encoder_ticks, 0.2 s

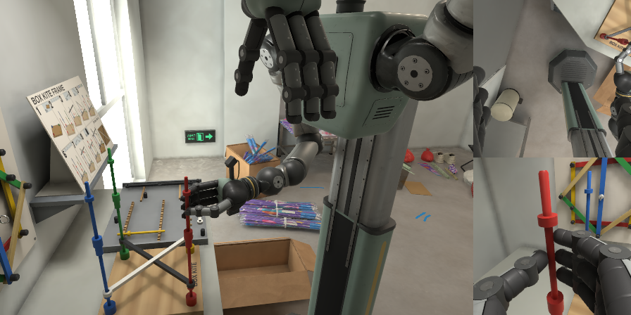R joints -27 -1 -43 118 32 3 70, 464 2 302, 99 10 -3, 10 -100 0, 5, tips 0 -13 144, 23 10 147, 0 10 147, -23 10 147. L joints 163 35 -138 112 -76 51 -122, 441 261 602, 0 0 -100, 0 -100 0, 126, tips 0 76 145, 23 -74 147, 0 -74 147, -23 -74 147. Torso joints 912. Base. Camera 657 570 670, -44 -81 -38, -88 47 2
1737,2036,1563,3386,2411,2078,2845,5,0,-13,144,23,10,147,0,10,147,-23,10,147,3902,2445,475,3318,1186,2633,659,126,0,76,145,23,-74,147,0,-74,147,-23,-74,147,912,0,0,2048

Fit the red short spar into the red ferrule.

1709,2049,1553,3405,2415,2094,2840,5,0,-12,144,23,11,147,0,11,147,-23,11,147,3903,2446,476,3320,1186,2633,660,126,0,76,145,23,-74,147,0,-74,147,-23,-74,147,912,0,0,2048
